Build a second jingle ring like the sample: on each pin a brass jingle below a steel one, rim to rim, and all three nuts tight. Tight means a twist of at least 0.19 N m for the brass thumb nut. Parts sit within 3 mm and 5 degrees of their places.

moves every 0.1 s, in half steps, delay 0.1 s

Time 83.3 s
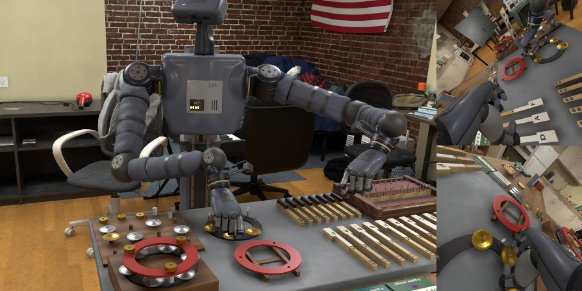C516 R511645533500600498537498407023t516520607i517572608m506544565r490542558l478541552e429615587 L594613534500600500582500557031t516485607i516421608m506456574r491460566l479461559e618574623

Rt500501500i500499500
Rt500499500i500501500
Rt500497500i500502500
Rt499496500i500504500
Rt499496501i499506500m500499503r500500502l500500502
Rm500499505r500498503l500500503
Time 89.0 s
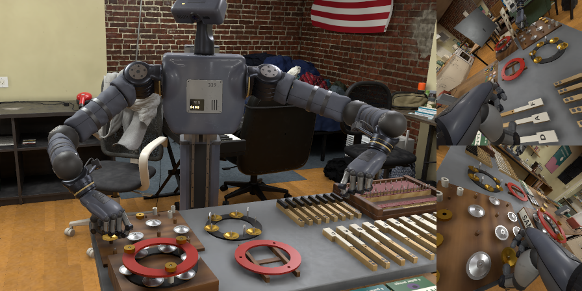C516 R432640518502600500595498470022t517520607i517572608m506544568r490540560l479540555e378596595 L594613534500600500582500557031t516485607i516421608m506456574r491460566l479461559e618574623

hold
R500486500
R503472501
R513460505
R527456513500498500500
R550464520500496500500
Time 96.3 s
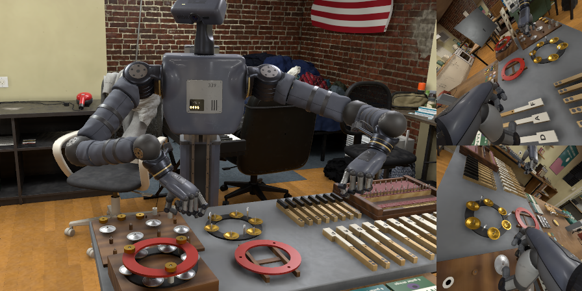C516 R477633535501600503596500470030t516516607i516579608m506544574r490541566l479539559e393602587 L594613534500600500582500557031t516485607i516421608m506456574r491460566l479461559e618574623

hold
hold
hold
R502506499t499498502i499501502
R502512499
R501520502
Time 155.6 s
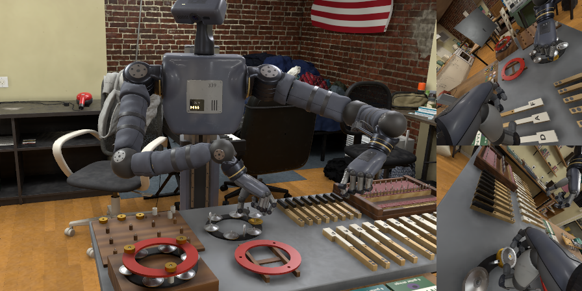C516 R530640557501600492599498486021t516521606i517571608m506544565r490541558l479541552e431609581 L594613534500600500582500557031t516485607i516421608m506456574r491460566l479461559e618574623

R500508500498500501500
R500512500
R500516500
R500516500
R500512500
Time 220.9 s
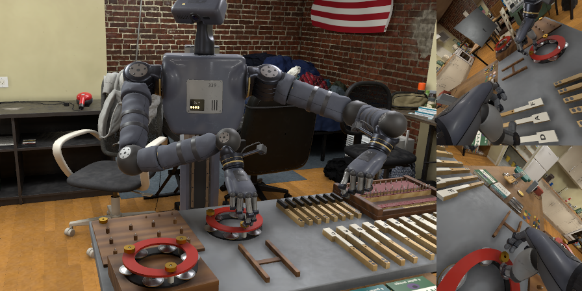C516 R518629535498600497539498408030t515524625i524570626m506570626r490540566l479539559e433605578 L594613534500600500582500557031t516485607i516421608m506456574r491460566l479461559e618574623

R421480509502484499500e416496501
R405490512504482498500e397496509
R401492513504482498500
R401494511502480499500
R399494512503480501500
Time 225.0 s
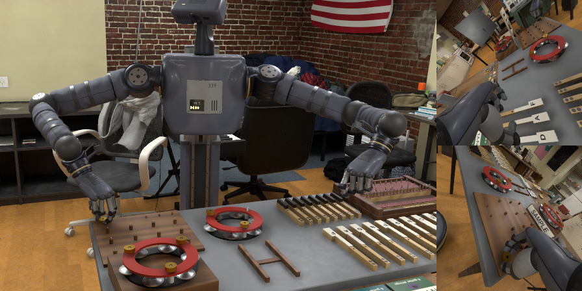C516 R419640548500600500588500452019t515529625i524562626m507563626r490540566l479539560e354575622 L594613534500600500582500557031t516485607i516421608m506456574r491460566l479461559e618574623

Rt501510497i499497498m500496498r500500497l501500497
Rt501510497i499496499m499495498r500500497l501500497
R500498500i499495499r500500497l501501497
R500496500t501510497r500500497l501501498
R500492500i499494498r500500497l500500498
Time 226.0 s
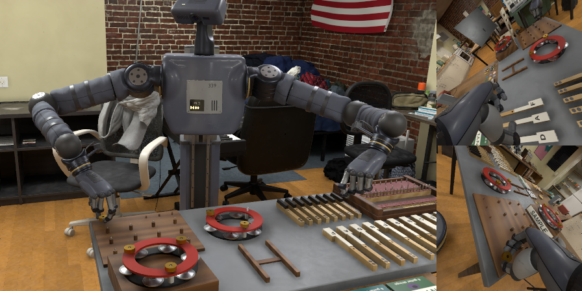C516 R419638548500600500588500452017t515530624i524563625m506562625r490541558l479541552e354575622 L594613534500600500582500557031t516485607i516421608m506456574r491460566l479461559e618574623

R500498500t500507498r500501499l500501499
R500486500t500508498
R501470502
R510454502500496500500
R528446504500490500500e502494488
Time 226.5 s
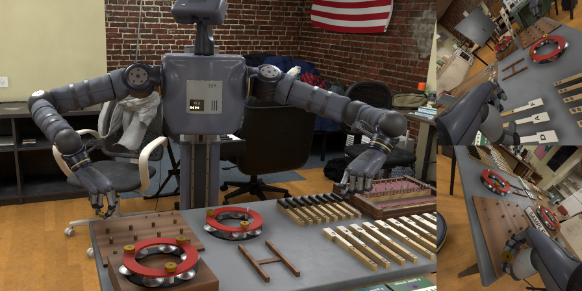C516 R420632548500600499588499453017t515530624i524563625m506562626r490542557l478542551e354573622 L594613534500600500582500557031t516485607i516421608m506456574r491460566l479461559e618574623

R553458508501482502500e512512471
R577474513503474501500
R593484515502468499500
R600492516500464500500
R605494517500462500500
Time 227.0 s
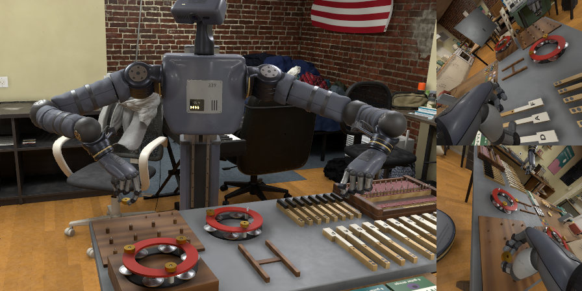C516 R438625551500600500596500473017t515530624i524563625m506562626r490542557l478542551e358579613 L594613534500600500582500557031t516485607i516421608m506456574r491460566l479461559e618574623

R605494517500462500500
R605494517500464500500
R605494517499464498500
R603496517499464498500
R603500517499464498500
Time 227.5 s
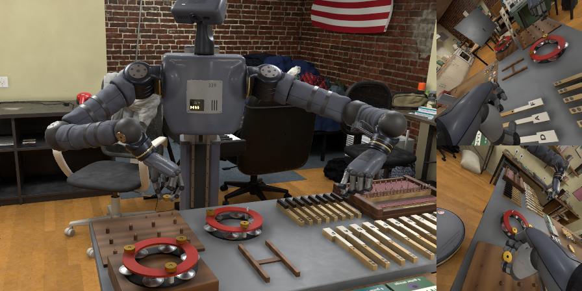C516 R470624556500600500599500512017t515530624i524563625m506562626r490542557l478542551e381594590 L594613534500600500582500557031t516485607i516421608m506456574r491460566l479461559e618574623

R603504517499464498500
R603508517499464498500t500509498i499496499r499501499
R605508517499464498500t500510497i499495499
R605508517499462498500t500511497m500495498
R603508517499462498500t501511497
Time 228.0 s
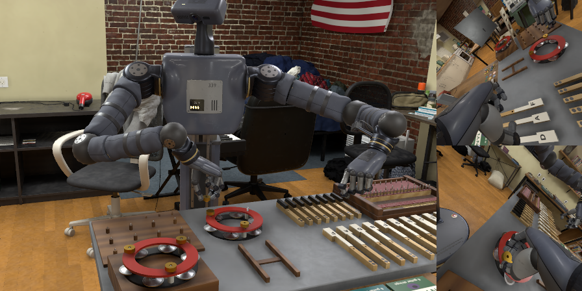C516 R496626560501600500591499542017t514530624i524563625m506562626r490542556l478542551e403598579 L594613534500600500582500557031t516485607i516421608m506456574r491460566l479461559e618574623

R601510518499464498500i499494498
R594512517499468498500t501510497
R582512513498472496500
R556510509499480498500
R531508507497488499500
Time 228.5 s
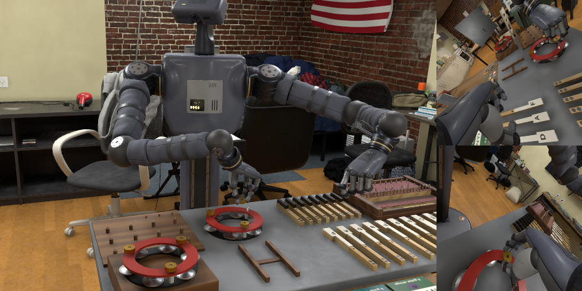C516 R522629564502600500572498569017t514530624i524562625m506562626r489543556l478542551e434596572 L594613534500600500582500557031t516485607i516421608m506456574r491460566l479461559e618574623

R512506503
Rt501509498i499496499
Rt501507498m500496498
hold
hold
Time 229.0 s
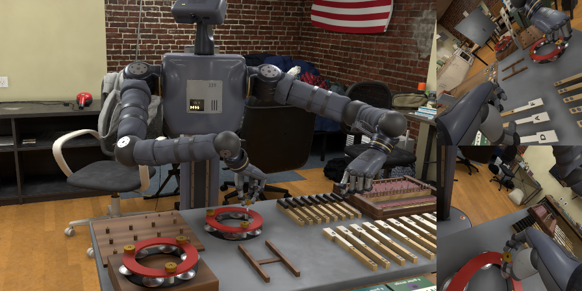C516 R524630565503600499571499570017t514530624i524562625m506562625r489543556l478542551e436596572 L594613534500600500582500557031t516485607i516421608m506456574r491460566l479461559e618574623

R500500500i499496499m500497499
hold
R502504499
R502506499
R500510500
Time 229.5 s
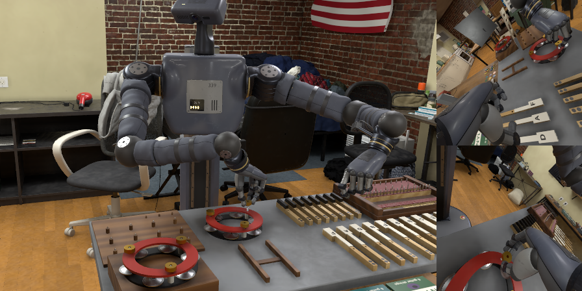C516 R524631565503600499571498570017t514530624i524563625m506562625r489543556l478542551e436597572 L594613534500600500582500557031t516485607i516421608m506456574r491460566l479461559e618574623

R499512498
R499512498
R500510500
hold
hold
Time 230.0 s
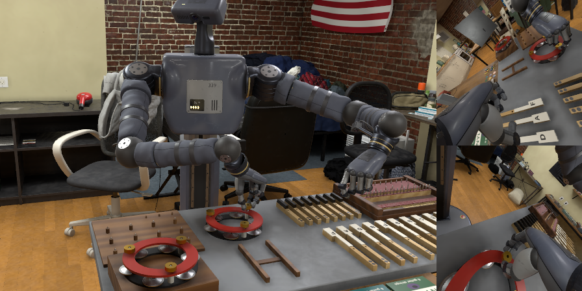C516 R524634564503600499571498570017t514530624i524563626m506562625r489543556l478542551e436598573 L594613534500600500582500557031t516485607i516421608m506456574r491460566l479461559e618574623

hold
Lt500500501i500499502m500500501
Lt501504508i501494510m499499512
Lt503513515i502484516m499487534
Lt499522514i505478513m499456547
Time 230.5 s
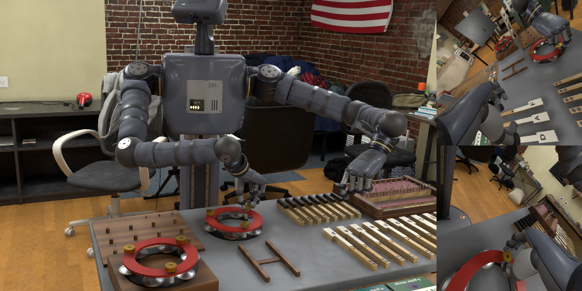C516 R524634564503600499571499570018t514530624i524563626m506562625r489543556l478542551e436598573 L594613534500600500582500557041t517490616i516412619m505455589r491460566l479461559e618574623

Lt498521507i505485506m501443536
Lt499513502i503492500m501458515
Lt500505500i504497499m501477501
Lt500503500m501490500
hold
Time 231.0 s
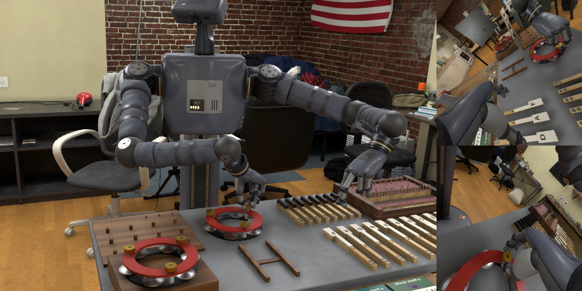C516 R524633564503600499571499570018t514530624i524563626m506562625r489543556l478542551e436598573 L594613534500600500582500557096t516511623i523395624m506396625r491460566l479461559e618574623

hold
Rt500504499i500498499m500498499 Lt499491501i500513501m500510500
Rt500499500i500499500m500499500 Lt499488502i500517502m500512500
R498500501t500498500i500501500m500501500 Lt500485501i500515501m500511500
Rt500497500i500503500m500503500 Lt500488500i500512500m500512500
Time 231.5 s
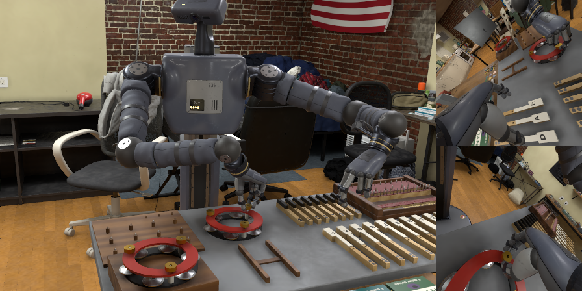C516 R524633564503600499571498570019t514529624i524563626m506563626r489543556l478542551e436598573 L594613534500600500582500557081t515503625i524409626m507404626r491460566l479461559e618574623

Rt500497500i500504500m500504500 Lt500490500i500511500m500512500
Rt500496500i500506500m500506500r500499502l500499501 Lt500489500i500511500m500512500
R500500500i500504500r500499504l500500503 Lt500489500i500512500m500512500
Rl500499503 Lt500491500i500505500m500512500
Rr500499506l501498506 Lt500491500i500506500m500506500
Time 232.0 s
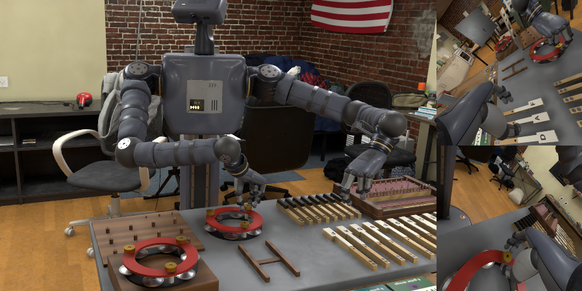C516 R524634564503600499571499570031t514524624i524570626m506570626r490541560l478541554e436598573 L594613534500600500582500557042t515484625i524427626m507425626r491460566l479461559e618574623

Lt500497500m500506500
R500500500502500499500t501500501r500499505l500500503 Lt500496500
Rr500500502l500500502 Lt500498499i500502499m500502499
Rt501500500r500500502 Lt500493499i500503499m500503499r499500498l500500498
Lt500498500i500499500m499500500r499500500l501500500
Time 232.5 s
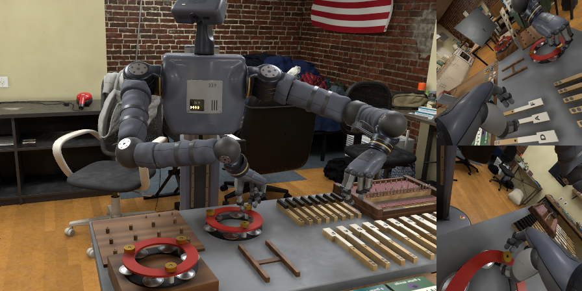C516 R524634564503600500571498570031t515524625i524570626m506570626r490540566l478539559e436598573 L594613534500600500582500557030t515477624i524432625m506431625r490460565l478461559e618574623

R500492500 L496500502500498500500m500499500r500500501l500500501
R499482498e498486490 L489500505500492500500m500499500
R497470484l501500500 L478502509500484500500
R493464464499500503500 L464504517500476500500
R492472440500498504500 L457504520500470500500
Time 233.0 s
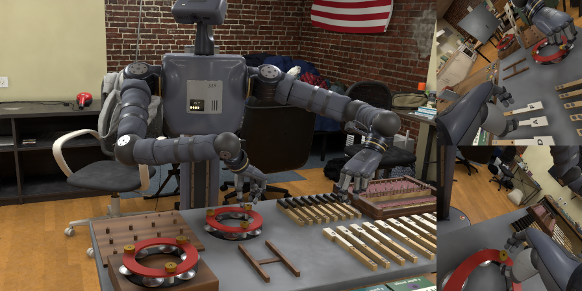C516 R524629562503600500571498570031t515524624i524570626m506570626r490540566l479539559e436595571 L590614535500600500577500564031t515476625i524430625m506430625r490460566l478461560e619574625

R491486417 L451504523500468500500
R489500407501500502500 L448506522500466500500
R488510410499500503500 L447506522500464500500
R489514427499498503500e534456488 L447504524500464500500
R493514453e524460490 L447504524501466502500
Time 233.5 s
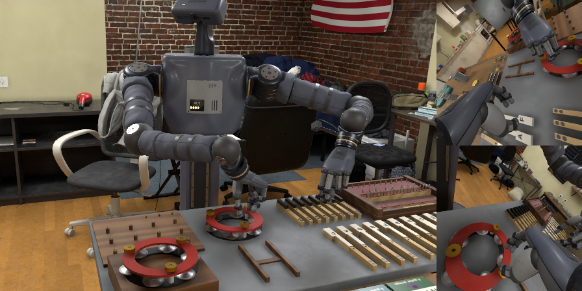C516 R521628538500600501570500571031t515524624i524570626m506570626r490540566l479539559e446583566 L575615542501600500550500587031t515476625i524430625m506430625r490460566l478461560e622571634

R497508473e511474495 L447504522501466502500
L448506522500464500500
R499500498 L448506522500464500500
L447506522501464502500
L447508524500464500500
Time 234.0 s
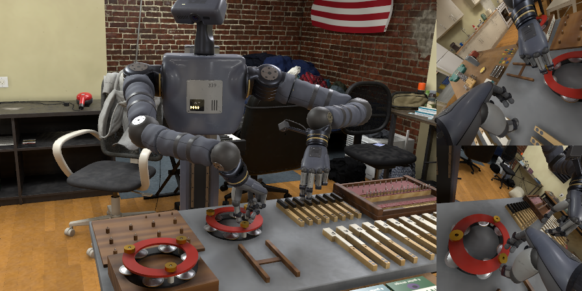C516 R520629535500600500570500571031t515524624i524570626m506570626r490540566l479539559e447580566 L561617548500600500519500598031t515476625i524430625m506430625r490460566l478461560e620575632

L449512524500464500500
L448516522500464500500
L448518522502464499500
L448516522500466500500
L447516522500466500500e452544448
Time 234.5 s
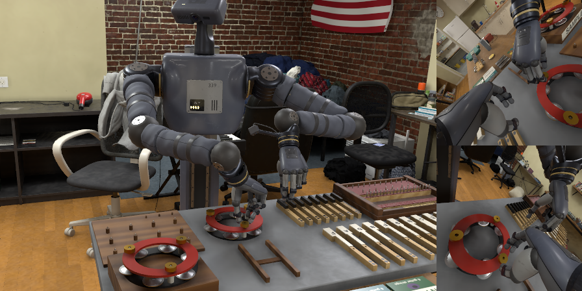C516 R520629535500600500570500571031t515524624i524570626m506570626r490540566l479539559e447580566 L547621554500600500485500599031t515476625i524430625m506430625r490460566l478461560e612587621

L447516524502464499500
L448516522502464499500
L450516521500468500500
L452516520500470500500e439538458
L454514519502472499500e459482435
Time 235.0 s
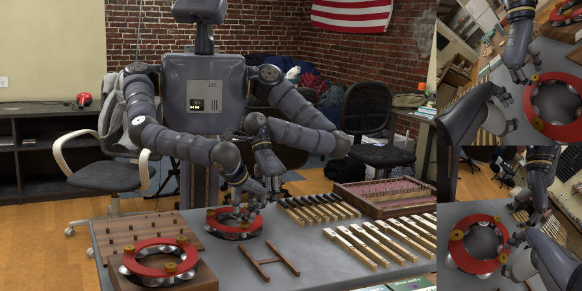C516 R520629535500600500570500571031t515524624i524570626m506570626r490540566l479539559e447580566 L535625560499600500457500590031t515476625i524430625m506430625r490460566l478461560e599597610

L456516519502474499500e476416406
L463516516502474499500e473396405
L475514513502478499500e470430434
L484510509500486500500e477468466
Le490486487
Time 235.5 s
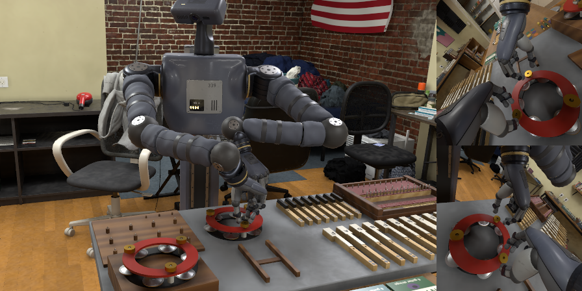C516 R520630534500600500570500571031t515524624i524570626m506570626r490540566l479539559e447580566 L525629564501600500438501578031t515476625i524430625m506430625r490460566l478461560e590583590

hold
L500500500503500501500
hold
hold
R500504500 L500504500
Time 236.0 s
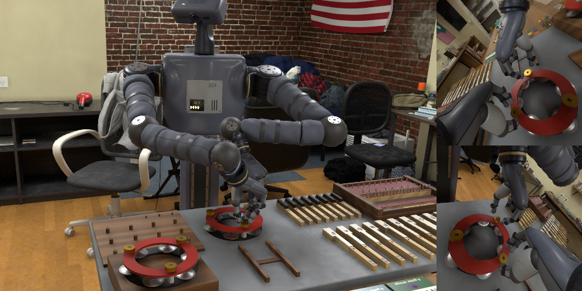C516 R520629535500600500570500571031t515524624i524570626m506570626r490540566l479539559e447580566 L524629564500600500436500577031t515476625i524430625m506430625r490460566l478461560e588581589

R500510500e497498499 L500510500e501490497
R500516500e497496499 L501514502e500488494
R499518498e499498498 L500516500e497490497
R500516500 L498516501e496492495
R500510500 L500512500e496490495
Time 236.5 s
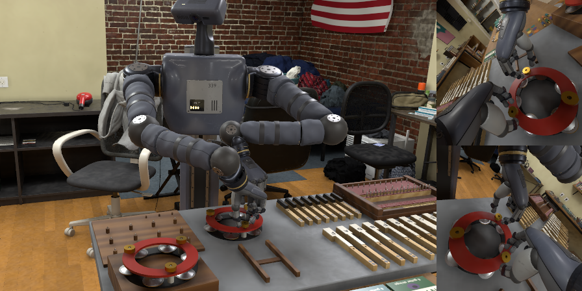C516 R520633534500600500570500571031t515524624i524570626m506570626r490540566l479539559e448579565 L524633564500600500436500577031t515476625i524430625m506430625r490460566l478461560e588579587

R500506500 Le499494498
hold
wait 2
Rt500508500i500494500m500494499 Lt500494500i500505500m500508500
Rt500509500 Lm500510500
Rt500504500i500494500m500494500 Lt500494500i500505500m500505500
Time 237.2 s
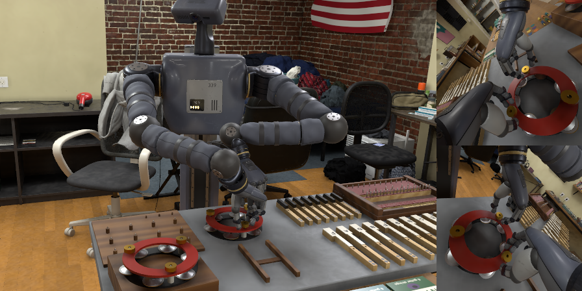C516 R520634534500600500570500571024t515528624i524567626m506567625r490540566l479539559e448580566 L524634564500600500436500577025t515473625i524432626m506434625r490460566l478461560e588578587

Rt500498500i500495500m500495500 Lt500500499i500505500
Rt500500499i500499500m501500500 Lt500498499i500501499m500502499
Rt500506499i499497499m500498499r500500499 Lt501492498i499502499m500505499r500500499l501500498
Rt501512497i499495498m500496498r500500497l500500497 Lt501487497i499504499m500507498r500500497l501500497
Rt501512497i499494498 Lt501490497i499503499m500505498
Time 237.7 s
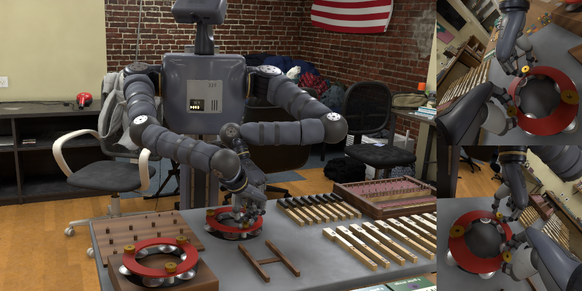C516 R520634534500600500570500571018t515530624i524563625m506564625r490540565l479539559e448580566 L524634564500600500436500577018t515471624i523437625m506438625r490460565l479461558e588578587

R501500502500512500500m500495498r500500497l501500497 L498500501500512500500t500490498m500505498r500500497l501500497
R501500502500534500500t501511497i499493498m500494498r500500497l501501498e452510494 L500500500500532500500r500500497
R500498500499554498500t501512497l501501498 L500500500500552500500t500491498r500500497l500500498
R500498500499566498500i499494498r500500497l500500498 L500500500500566500500r500500497l500500498e554460530
R500500500500572500500t501510498i499496499m500496499l500500498 L500500500498574501500
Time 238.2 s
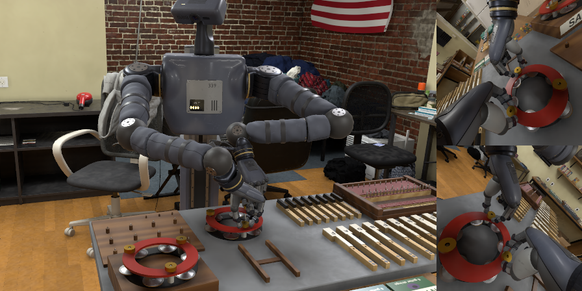C516 R520634534500600500591500542017t515531624i524562625m506563625r490540561l479540554e435583565 L524634565500600501468500595018t515470624i523437624m507438625r491460560l479461555e596572591

R500500500500576500500m500496498r500501497l500500498 L500500500498576501500t500490497i500503499m499506498r500499497l500499498
R500500500500576500500r500501497l500501498 L500500500501576502500t500488497i500504500l500499498e555458548
R500500500499576498500t502510497l500501498 L500500500501574502500t500487496i500505499m499507497l500499498
R500500500499576498500t502512497i499494498m499495498r500501498 L500500500501574502500r499499499
R500500500502576499500t503513496m499494498l500501499 L500500500500576500500r499499499l500499499e532458534
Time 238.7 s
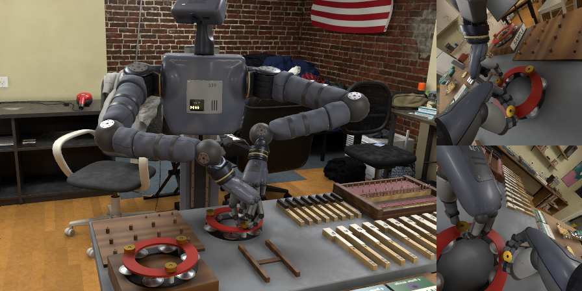C516 R520634535500600499596500472017t514531624i524562625m506564625r490541557l478541551e422584566 L524634565501600500538499593017t516470624i524438625m505438625r490459557l479459552e610562604

R502500499502558499500t503513496i499493498r500501499 L500498500498558501500t500489497i499504499
R501498497499528498500r500502499 L499498498499528503500t500487496r500499499l500499499
Rt503514496 Lt499489497
R500500500500502500500 Lt499491498i500503499m501505498r500498499
Rt502509498i498496499m500497499
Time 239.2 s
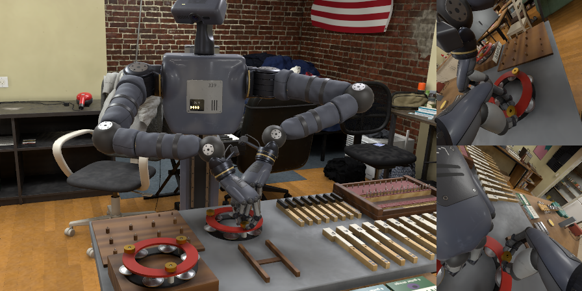C516 R520634534500600500585500448016t514531624i525561625m506562625r490543556l478542551e421585567 L524634565500600500561500579017t516470624i523438625m506438625r490457556l478458551e612557606

hold
R500500500500496500500t501505499i499498499m500498499 L500500500500496500500t499495499i500501500m500502499r500501500
R500500500500492500500t500501500i501499500m500499500 L500500500500492500500t500499500i499500500m499500500
R500500500501476502500t500499500i501501500m500501500 L500500500500476500500t500501500i500498500m499499500
R500500500501452502500t500498500i500502500m500503500 L500500500502452499500t500502500i500497500m499497500
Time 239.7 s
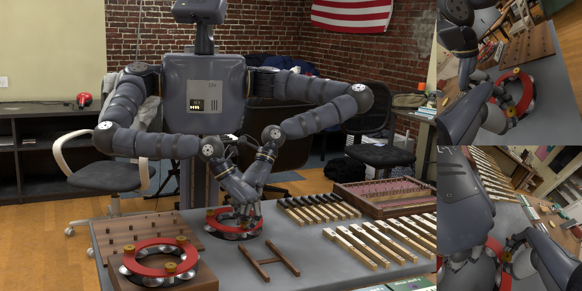C516 R520634534500600500588500452018t514530625i525563626m506563625r490543556l478542551e421585567 L524634564500600500557500582019t515472625i523437625m506437625r490458556l478458551e612558606

R501500502500436500500t500497500i500504500m500504500 L500500500500436500500t500503500i500496500m500497500e477528471
R500500500500432500500t500497500 L500500500500432500500
R499500498500432500500 L499500498499432498500m500497500r500501502l500501502
R500500500502432499500i500502500r500499502l500499501 L500500500499432498500i500499500m500498500r500502506l500501503
R500500500502432499500i499502500r500498506l501498505 L500500500500432500500l501502506e444534454
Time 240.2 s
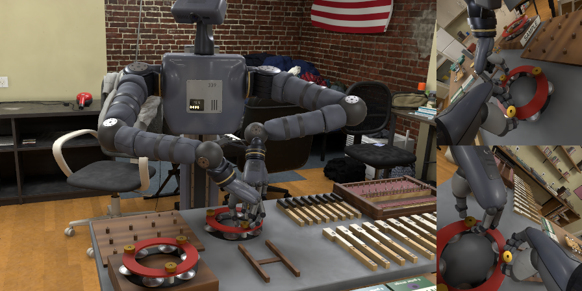C516 R520634534500600500599500516026t514526625i525567626m506567625r490543556l478542551e428583565 L524634564499600500494500600027t515474625i523433625m506432625r490459558l478459552e603569597

R500500500500432500500m501501500r500499504l500499504 L500502500502432499500i500499500m501499500l500501504
R500498500500432500500r500497504l501498504 L501502502501432497500r500500502l500500502
R501500502500430500500r500498504l501498503 L499500503501432497500r500500502l500500502e441532464
R501500502500446500500l501499503e565472499 L498500501501448497500r500500502e453514472
R500498500498474501500 L500500500499474498500r500500502
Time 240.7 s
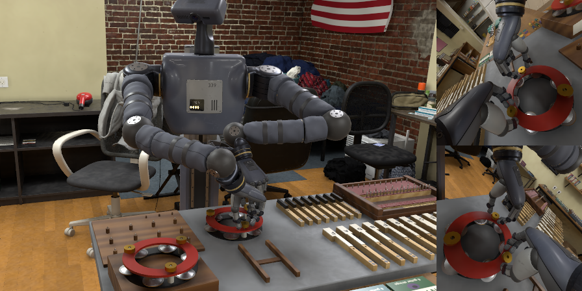C516 R521634535500600501574499567028t514526625i524568626m506568625r490539563l479538557e443580565 L524634564499600500441500581028t515475625i523432625m507432625r490460563l478460557e591576588

R499498498498494501500r500500502l500500501 Lr500500502l500500501
Rl500500501 Lr500500502
Ll501500501
Rt501506500i500494500m500495500r500501501l500501501 Lt500494500i500504500m500505500l501501501
hold
Ri500493500m500495500 Lt500494500m500505500
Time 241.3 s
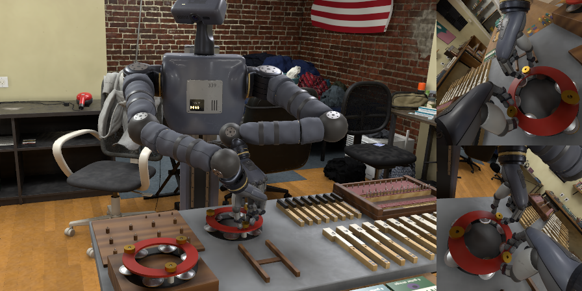C516 R520634535500600500570500571025t515527625i524567626m507567625r490540566l479539559e447577565 L525634564500600500436500577026t515474625i523433625m507433625r490460566l479461559e588577586

Rt500502499i500498499m500500499 Lt500500499i500504501m500504500
Rt501507498i499497499m500498499r500500499l500500499 L500500500i500504500
Rt501513496i499495498m500496498r500500497l500500497 Lt500495499i500500499m500501499
Rt502515496i499493498m499494498l501500497 Lt501488498i500501499m500503499r500500498l500500499
Rr500500497 Lt502483496i499503499m499505498r500500497l500500497
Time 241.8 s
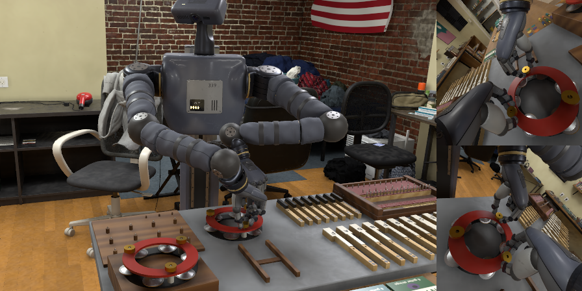C516 R520634534500600500570500571017t515530624i524563625m507563624r490540564l478539558e447577565 L524634564500600500436500577019t515471625i524437625m507438625r490460566l479461559e588577586

R501500502500512500500i499493498r500500497l501501498 L500500500500512500500t502483495i499506498m499506497l501500497
R501500502500534500500l500500498 L502500499500534500500m499508497r500500497
R500500500500552500500t502514496r500500497l500500498 L502500499500554500500i499507498m500507497r500500497l501499498e543466521
R500500500500566500500l500500498 L502500499500566500500l500500498
R500500500500574500500r500500497l500501498 L501498497500572500500t500485496r500500497l500500498
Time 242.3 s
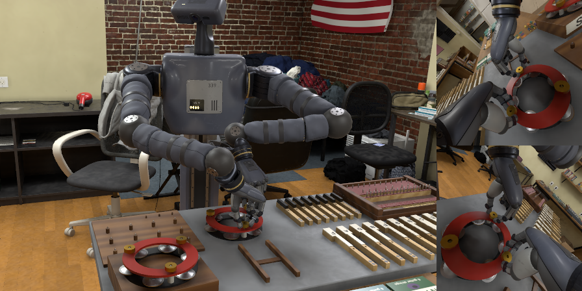C516 R520634534500600500584500554016t514530624i524562625m506562624r491540561l479540555e439580564 L524634565500600500456500590016t516469624i523437625m506439625r490460562l479461556e593573589

R500500500499576498500e431498501 L499498498500576500500t499485496l500500498e560458544
R500500500499576498500 L500500500501578502500r500499497l500499498
R500500500500576500500t503514496r499501498l500501498 L500500500501576502500
R501500502502576499500 L500498500498576501500e539458542
R500500500502576499500 L500500500499576503500t499487496i499505498m500505498r499499498l500499499
